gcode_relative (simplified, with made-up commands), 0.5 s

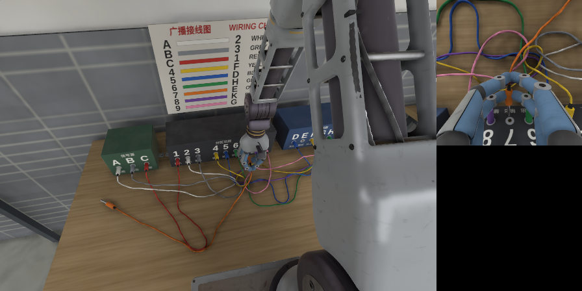R 681 -22 50, -6 0 -100, -1 100 0, 0, tips 18 -2 147, 18 7 147, -18 10 145, -18 -12 145. Base. Head -10 47. Camera 251 176 637, 67 -12 -73, -17 -99 0

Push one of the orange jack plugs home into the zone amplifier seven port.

G91 G1 X10.5 Y0.7 Z2.3 A0.0 B0.1 C1.3 S0.4
